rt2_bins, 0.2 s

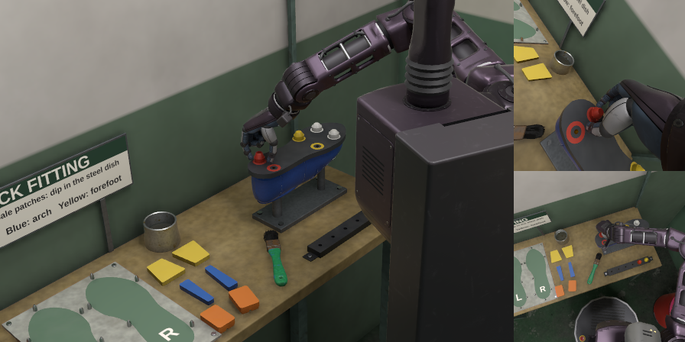R 506 96 160, 0 -2 -100, 72 69 -1, 19, tips 13 18 104, 13 62 106, 5 37 62, -8 34 55, -18 33 49. Base. Camera -838 569 959, 82 -28 -50, -35 -93 -5

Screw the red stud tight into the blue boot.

0 129 128 128 129 127 181 195 128 128 128 128 128 128 128 128 128 128 128 128 128 128 128 128 128 128
